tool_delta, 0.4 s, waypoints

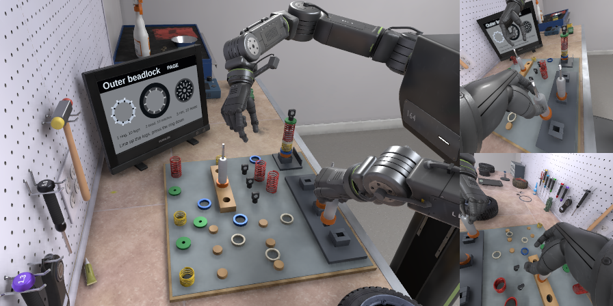R 60 402 670, 37 90 -22, -53 0 -85, 22, tips 12 15 104, 12 64 105, 6 36 62, -9 34 55, -18 33 49. L 229 453 515, 25 91 33, 78 1 -62, 9, tips 13 -24 104, 13 -54 105, 6 -38 52, -9 -36 47, -18 -35 43. Base. Camera 601, 2 57 82, 100 -3 0

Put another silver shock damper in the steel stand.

R407525525502499495499t500500500i500500500m500500500r500500501l500500500 L505534509499501500491t501487496i502513496m500500500r500500500l500500500 B500500500
